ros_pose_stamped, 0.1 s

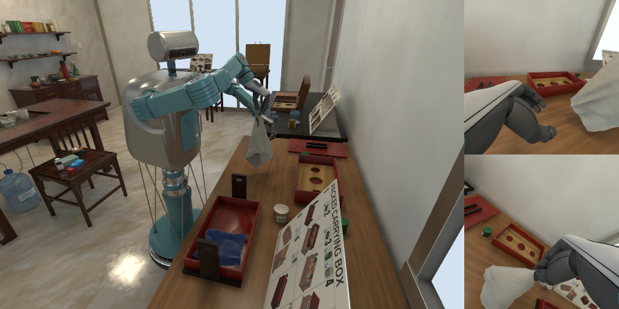R 502 -38 341, -1 0 -100, 99 -17 -1, 0, tips 13 39 125, 20 47 124, 3 46 125. L 500 173 132, -4 -74 -67, -100 5 0, 42, tips 15 -18 124, 21 -75 126, 4 -75 125. Base. Camera 661 -1033 664, -25 85 -47, 96 27 -3
right_pose: {position: {x: 0.5022, y: -0.0379, z: 0.3412}, orientation: {x: -0.766, y: -0.643, z: 0.004, w: 0.003}}
right_gripper: {position: 0.0000}
right_thumb: {thumb_x: 0.0132, thumb_y: 0.0387, thumb_z: 0.1251}
right_index: {index_x: 0.0202, index_y: 0.0466, index_z: 0.1242}
right_middle: {middle_x: 0.0027, middle_y: 0.0463, middle_z: 0.1249}
left_pose: {position: {x: 0.5004, y: 0.1729, z: 0.1319}, orientation: {x: 0.629, y: -0.662, z: 0.281, w: 0.294}}
left_gripper: {position: 0.0418}
left_thumb: {thumb_x: 0.0154, thumb_y: -0.0184, thumb_z: 0.1242}
left_index: {index_x: 0.0211, index_y: -0.0754, index_z: 0.1255}
left_middle: {middle_x: 0.0037, middle_y: -0.0751, middle_z: 0.1254}
base: {forward: 0.0000, left: 0.0000, turn_left: 0.000}

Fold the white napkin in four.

right_pose: {position: {x: 0.5022, y: -0.0378, z: 0.3312}, orientation: {x: -0.766, y: -0.643, z: 0.003, w: 0.002}}
right_thumb: {thumb_x: 0.0174, thumb_y: 0.0624, thumb_z: 0.1155}
right_index: {index_x: 0.0194, index_y: 0.0344, index_z: 0.1184}
right_middle: {middle_x: 0.0048, middle_y: 0.0406, middle_z: 0.1222}
left_pose: {position: {x: 0.5004, y: 0.1729, z: 0.1320}, orientation: {x: 0.629, y: -0.663, z: 0.281, w: 0.294}}
left_gripper: {position: 0.0419}
left_thumb: {thumb_x: 0.0155, thumb_y: -0.0182, thumb_z: 0.1242}
left_index: {index_x: 0.0211, index_y: -0.0755, index_z: 0.1255}
left_middle: {middle_x: 0.0037, middle_y: -0.0752, middle_z: 0.1254}
base: {forward: 0.0002, left: -0.0001, turn_left: 0.000}
